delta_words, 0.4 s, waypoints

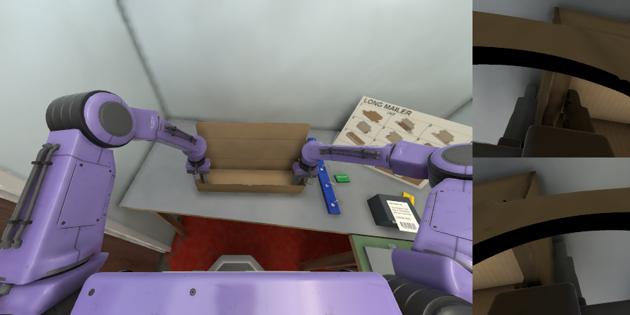R 295 668 356, 0 99 -13, 100 0 -3, 10. L -161 655 367, 0 99 -14, 100 0 -2, 31. Base. Head 0 53. Camera 687, 0 80 61, 100 0 0

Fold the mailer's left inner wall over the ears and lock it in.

R down 5 tipnear 1 close 4 L left 8 down 6 away 1 tipaway 0 close 19 B500500500
